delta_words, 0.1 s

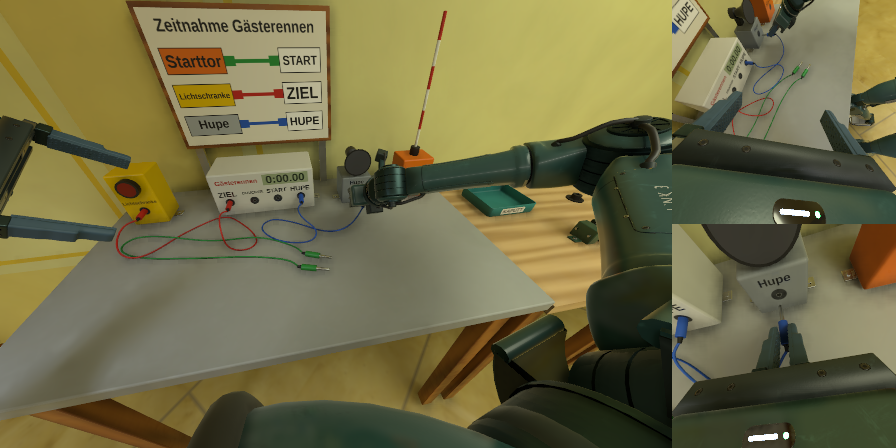R 74 345 539, -15 65 75, 98 1 19, 13. L -295 152 255, 65 61 46, 27 38 -89, 110. Base. Camera 397, 0 62 78, 100 0 0

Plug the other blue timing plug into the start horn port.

R up 1 away 2 tipleft 1 close 12 L right 0 B500500500
